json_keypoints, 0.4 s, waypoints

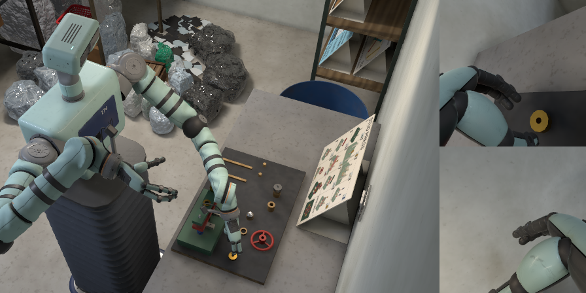R 464 -221 662, 65 71 -28, 71 -69 -9, 81, tips 13 -10 103, 18 89 104, 3 90 105. L 550 -7 84, 0 0 -100, -76 65 0, 40, tips 13 -13 104, 20 -66 106, 5 -66 105. Base. Camera 892 -830 1608, -29 60 -75, 90 44 1
{"right": {"points": [385.9, -305.5, 695.6, 427.8, -185.9, 666.4, 499.7, -255.6, 657.0], "thumb": [12.6, -10.3, 103.3], "index": [17.8, 89.0, 104.3], "middle": [3.4, 89.6, 105.3]}, "left": {"points": [550.1, -7.4, 204.2, 527.5, 12.1, 84.1, 573.3, -26.8, 84.2], "thumb": [12.8, -13.0, 104.4], "index": [20.1, -65.6, 105.6], "middle": [5.2, -65.9, 105.2]}, "base": [0.0, 0.0, 0.000]}

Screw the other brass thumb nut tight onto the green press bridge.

{"right": {"points": [386.0, -305.7, 695.6, 427.9, -186.0, 666.3, 499.8, -255.8, 656.9]}, "left": {"points": [549.1, -11.2, 203.8, 519.2, -4.3, 84.0, 577.4, -18.4, 83.7], "thumb": [12.7, -13.2, 104.4], "middle": [5.2, -66.4, 105.3]}}
